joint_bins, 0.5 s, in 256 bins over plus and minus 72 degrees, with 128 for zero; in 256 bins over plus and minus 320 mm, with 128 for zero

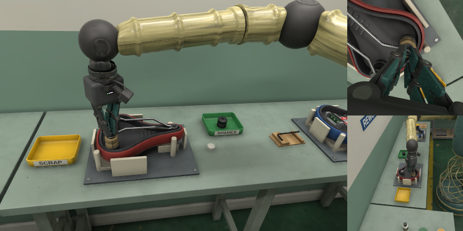R joints 96 -9 85 82 94 84 -112, 620 382 124, 4 3 -100, -38 92 1, 9. Torso joints 600. Camera 87 383 511, 78 -27 -56, -30 -95 5

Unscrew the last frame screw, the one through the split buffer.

125 128 131 128 128 129 55 0 128
